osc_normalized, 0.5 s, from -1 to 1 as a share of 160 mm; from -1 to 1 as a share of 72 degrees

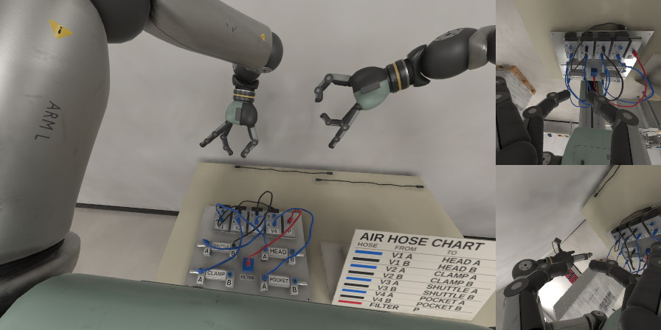R 558 -143 1314, 19 76 -62, -55 -43 -71, 30, tips 0 -25 129, 23 102 129, 0 23 131, -23 102 129. L 493 76 1195, -46 10 -88, -10 -99 -6, 24, tips 0 21 144, 23 -103 129, 0 -20 146, -23 -103 129. Base. Head 6 49. Camera 133 6 1556, 65 7 -76, 10 -99 0

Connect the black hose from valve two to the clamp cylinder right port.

[0.000, 0.000, 0.000, 0.000, 0.000, 0.000, 0.52, 0.000, 0.000, 0.000, 0.000, 0.000, 0.000, 0.000, 0.000, 0.000, 0.000, 0.000, 0.000, 0.018, -0.042, -0.266, -0.045, -0.020, -0.102, 0.63, 0.000, 0.000, 0.000, 0.000, 0.000, 0.000, 0.000, 0.000, 0.000, 0.000, 0.000, 0.000, 0.000, 0.000, 0.000, 0.000, 0.000]
